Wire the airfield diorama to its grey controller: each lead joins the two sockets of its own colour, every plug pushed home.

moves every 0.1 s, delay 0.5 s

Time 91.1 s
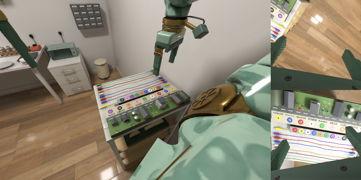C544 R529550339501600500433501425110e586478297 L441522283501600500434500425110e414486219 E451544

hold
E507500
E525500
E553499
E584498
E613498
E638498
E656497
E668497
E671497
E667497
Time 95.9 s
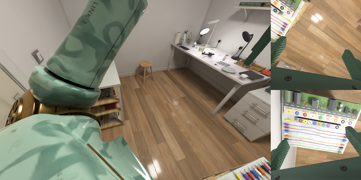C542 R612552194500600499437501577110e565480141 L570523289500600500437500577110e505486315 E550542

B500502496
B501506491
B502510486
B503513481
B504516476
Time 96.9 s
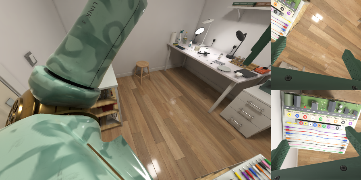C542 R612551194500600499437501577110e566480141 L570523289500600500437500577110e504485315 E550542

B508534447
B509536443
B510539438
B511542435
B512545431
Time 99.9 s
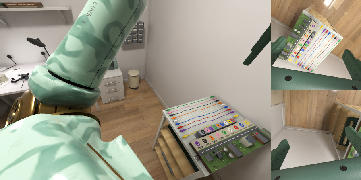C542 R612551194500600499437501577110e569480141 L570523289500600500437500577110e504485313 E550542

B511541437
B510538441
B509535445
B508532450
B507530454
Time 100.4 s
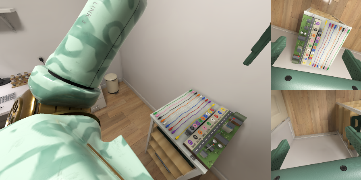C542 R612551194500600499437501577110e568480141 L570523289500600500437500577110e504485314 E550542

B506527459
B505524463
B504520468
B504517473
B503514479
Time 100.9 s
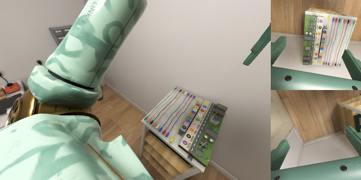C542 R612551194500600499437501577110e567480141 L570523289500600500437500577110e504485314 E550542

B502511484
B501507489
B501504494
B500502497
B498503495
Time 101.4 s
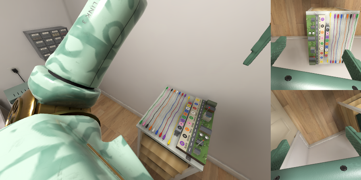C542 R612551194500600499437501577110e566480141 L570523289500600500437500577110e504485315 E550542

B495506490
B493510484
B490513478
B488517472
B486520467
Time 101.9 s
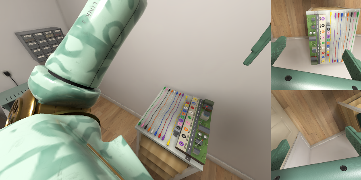C542 R612551194500600499437501577110e565480141 L570523289500600500437500577110e505485315 E550542

B484523462
B482526458
B480529453
B478531449
B477534444
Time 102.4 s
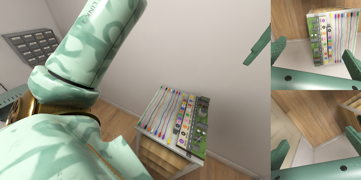C542 R612551194500600499437501577110e567480142 L570523289500600500437500577110e505485315 E550542

B476537440
B474539437
L499500501499500500500 B473541434
B472542431
B471544429
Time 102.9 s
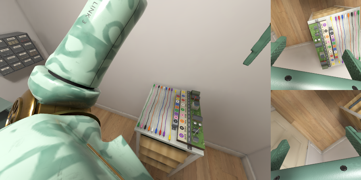C542 R612551194500600499437501577110e568480142 L570523289500600500437500577110e505485315 E550542

B470545427
B469547425
B469548423
B469548422
B469548422
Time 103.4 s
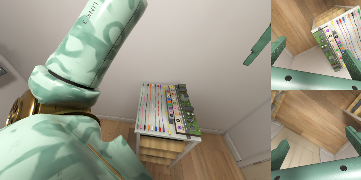C542 R612551194500600499437501577110e569480142 L570523289500600499437501577110e505486315 E550542

B469548422
B469549423
B469548423
B469547424
B470546426
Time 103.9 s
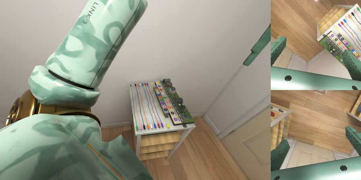C542 R612551194500600499437501577110e570480142 L570523289500600499437501577110e505486315 E550542

B471545428
B471543430
B472541433
B473539436
B475537440
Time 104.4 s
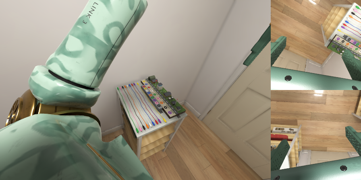C542 R612551194500600499437501577110e570480142 L570523289500600499437501577110e506486315 E550542

B477535443
B478533447
B480530451
B481527456
B483524461
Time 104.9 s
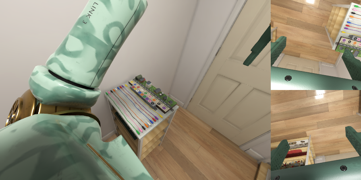C542 R612551194500600499437501577110e569480142 L570523289500600499437501577110e505486316 E550542

B485521466
B488517471
B490514476
B492511481
B494508487
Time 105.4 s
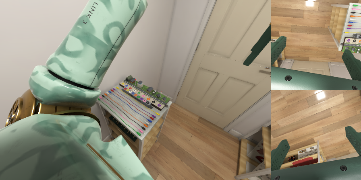C542 R612551194500600499437501577110e568480142 L570523289500600499437501577110e505486315 E550542

B497504493
hold
hold
hold
hold
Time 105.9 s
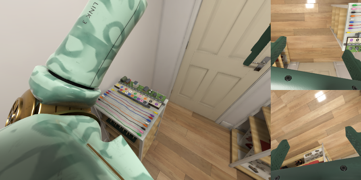C542 R612551194500600499437501577110e566480141 L570523289500600499437501577110e505486315 E550542

hold
L498503522490496495460
L497506543481492489460
L494510556476489486460
L492512554476488486460
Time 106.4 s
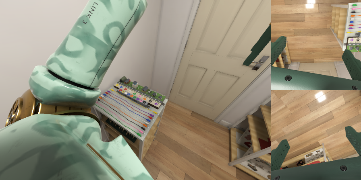C542 R612551194500600499437501577110e564480141 L570523289500600499437501577110e505486316 E550542

L491515547477486487460
L492518540478486487479
L493522537478485487500
L493525536478484488500
L493527534479482489500
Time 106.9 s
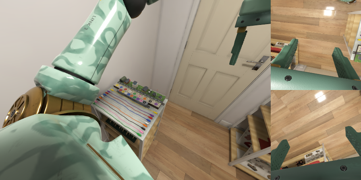C542 R612551194500600499437501577110e565480140 L569526306516595474430529566054e496495332 E550542

L494529531479481489500
L495531528480481490500
L495533527481480491500
L495535526482478492500
L494537526482477493500e464524496
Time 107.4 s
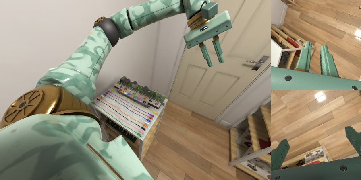C542 R612551194500600499437500577110e565480141 L565537327546572449428565526018e474519353 E550542

L493538525483476495500
L492539525484476496500
L491540525484475496500
L489542526485474497500
L486542526486474498500
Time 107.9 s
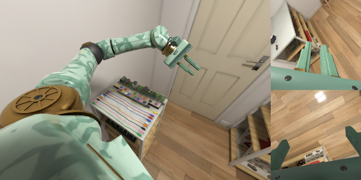C542 R612551194500600499437501577110e565480141 L563554342575544451440576476018e454540356 E550542

L484542525487473499500
L482541526488473499500
L480541526489473499500
L477539528489472499500
L474536529489472499500
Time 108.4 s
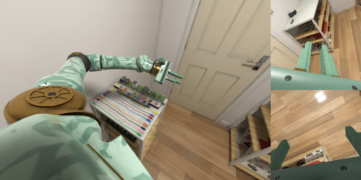C542 R611551194500600499437501577110e564480141 L559575355593529479465565433018e438549352 E550542

L471533530490472498500
L469531531491471498500
L467528533492471498500
L464526534493471498500
L461525535494471498500
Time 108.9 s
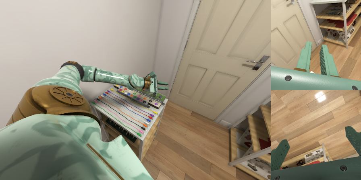C542 R611551194500600499437501577110e564480141 L549596369594527519504548412018e430557348 E550542

L459523535494470498500
L456520535495470498500
L455519534495470498500
L454517533495470497500
L453515532495470496500
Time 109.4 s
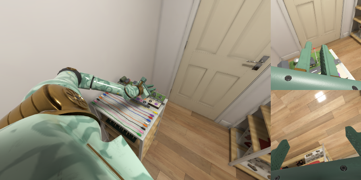C542 R611551194500600499437501577110e564480141 L531611386575530558549533420018e426562344 E550542

L452512530496470496500
L452512527496470496500
L452511524495471496500
L453510522495471495500
L454509519495470494500
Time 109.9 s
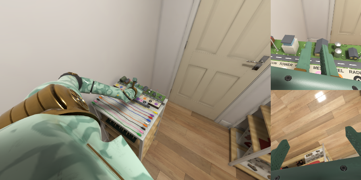C542 R611551194500600499437501577110e564480141 L508621404538535586585523453018e426567342 E550542

L456509515495470493500
L459509511494471492500
L462510507494472492500
L464511503494472491500
L468512499493472491500
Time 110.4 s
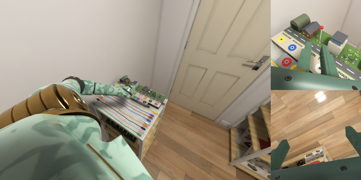C542 R611551194500600499437501577110e564480141 L483628417494542591599514500018e427572341 E550542

L472513496492473490500
L477515492491474490500
L482515488491474489500
L487514486491476490500
L493509490494485493500
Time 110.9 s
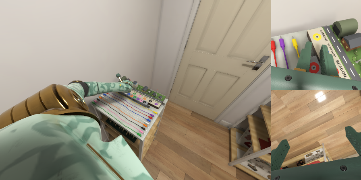C542 R611551194500600499437501577110e564480141 L462634421459555573588502548018e431577340 E550542

hold
hold
hold
L498504506
L496509512
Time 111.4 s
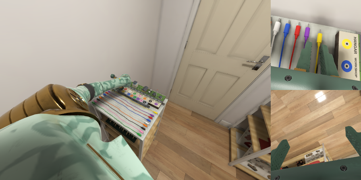C542 R611551194500600499437501577110e564480141 L452641416445573540558500581018e438581340 E550542

L495512516
L494511515
L491509513
L489507510
L491507507
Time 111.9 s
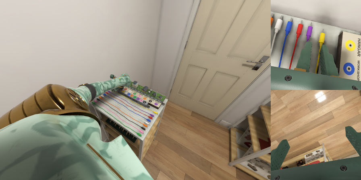C542 R611551194500600499437501577110e564480141 L452643417445574538557500582018e440582340 E550542

L495507503
L498506501
L499504500
L500502500
hold
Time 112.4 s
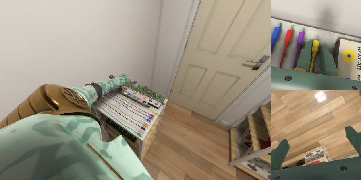C542 R611551194500600499437501577110e564480141 L447648424445574538557500582018e447582342 E550542

hold
L500500500499500500482
hold
hold
hold
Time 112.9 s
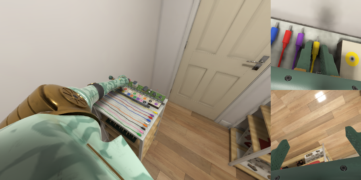C542 R611551194500600499437501577110e564480141 L447651424445574538557500582018e449582342 E550542

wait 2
L501488499499498498500
L502477498498494494500
L502472497496487489500
L503475496494481484500
L505477496493478482500
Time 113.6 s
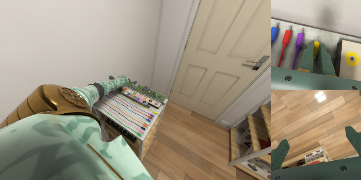C542 R611551194500600499437501577110e564480141 L447651424445574538557500582011e450582342 E550542

L506477495494477482500
L507477495496476482500
L508477494497475483500
L510478493499475483500
L511478493501475483500
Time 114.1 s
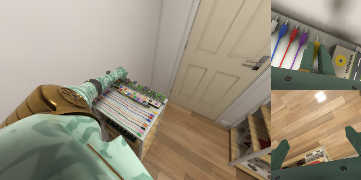C542 R611551194500600499437501577110e564480141 L448640423453586522539497592011e447578345 E550542

L513479492503476483500
L515481491505476483500
L517483491508477483500
L519485491510477482500
L521488490512479482500
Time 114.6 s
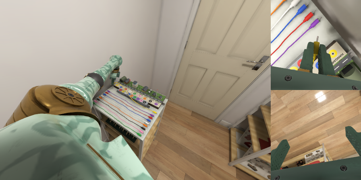C542 R611551194500600499437501577110e564480141 L452628420479598502496497600011e449571348 E550542

L522491489513480481500
L523498490514482480500
L523505491515483480500
L519513493516485480500
L514519495517486479500
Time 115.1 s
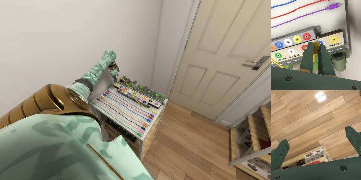C542 R611551194500600499437501577110e564480141 L461619416508599512454493588011e437576343 E550542

L510523498517488479500e516541451
L507525499515489481500
L504525500510493488500
L502523499
L501514500
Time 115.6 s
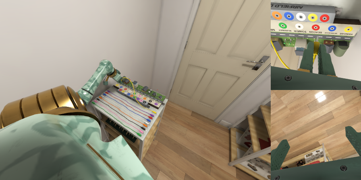C542 R611551194500600499437501577110e564480141 L472620412533585542427494568011e428592326 E550542

hold
hold
hold
hold
hold
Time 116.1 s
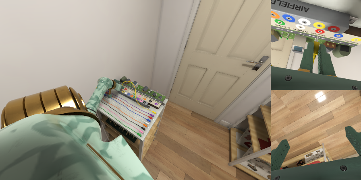C542 R612551194500600499437501577110e565480141 L474632411543567561418501557011e435606308 E550542

L500504499
L500507498
L500507498
L500505500
L500505500
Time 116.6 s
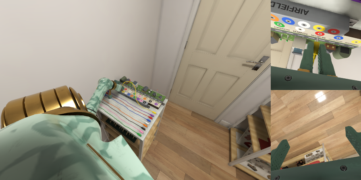C542 R612551194500600499437501577110e565480141 L474633412543567561418501557011e435607308 E550542

L500506500
L500506499
L500505500
L500504500
hold
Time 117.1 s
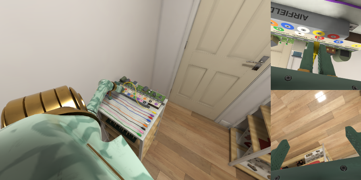C542 R612551194500600499437501577110e565480141 L474636411543567561418501557011e436607307 E550542

hold
L500506500
L500510499
L500514499
L500516499
L500516499
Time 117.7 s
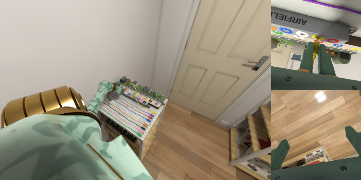C542 R612551194500600499437501577110e565480141 L474638411543567561418501557011e436607307 E550542

L500511499
L500505499
L501499500497501502510e502500502
L501497500498501502508
hold
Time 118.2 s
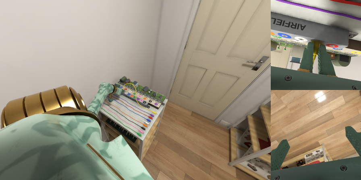C542 R612551194500600499437500577110e565480142 L474641412544565562418500557011e437608307 E550542

hold
hold
hold
L494490492
L490481482498499499500
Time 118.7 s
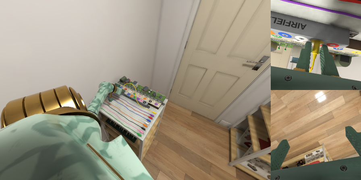C542 R612551194500600499437501577110e565480141 L474640411543567561418500558019e437608306 E550542

L492478473492494498500
L499479470484488497500
L508483470479484496500
L516487470477483496500
L522491471477483496500
L525492473477484496500
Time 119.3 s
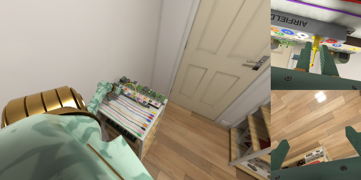C542 R612551194500600499437501577110e565480141 L472636408543567560418501557019e434608304 E550542

L528495476476484496500e519499519
L530496478477483496500
L532497480477483496500
L533497482477483496500
L534499484477484496500
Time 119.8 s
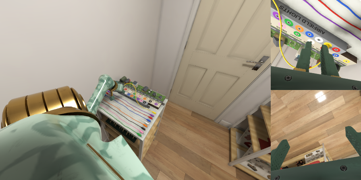C542 R612551194500600499437501577110e565480141 L477629392534583544407522531019e435608304 E550542

L534501485477484496500
L534502486477483495500
L534503487477483495500
L534505487477483495500e519495513
L533507487477483496500e521497509
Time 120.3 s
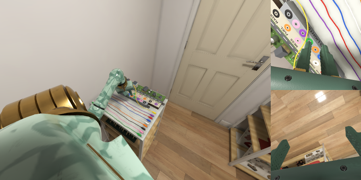C542 R612551194500600499437501577110e565480141 L492627381532593517406534491019e444607314 E550542

L533510488477484496500e522499505
L532513489478484495500e522501501
L529518489478483495500e521503497
L524521490479484496500e519503495
L517520492484488497500e515503495
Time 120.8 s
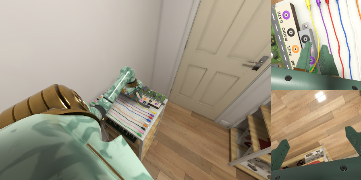C542 R612551194500600499437501577110e565480141 L510629374538592488417528451019e452603323 E550542

L511516494490492498500e511503495
L506510496495496499500
hold
hold
hold
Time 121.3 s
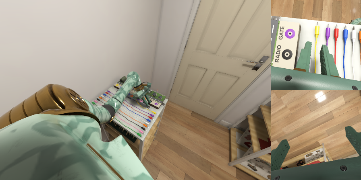C542 R612551194500600499437501577110e565480141 L526637368551579466438507422019e463603323 E550542

hold
L507510493
L513518486
L516518485
L513511489
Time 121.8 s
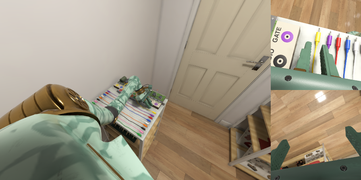C542 R612551194500600499437501577110e565480141 L529641366555574462444500417019e466603322 E550542

L509508493
L505507495
L502506498
L500504500
L500502500
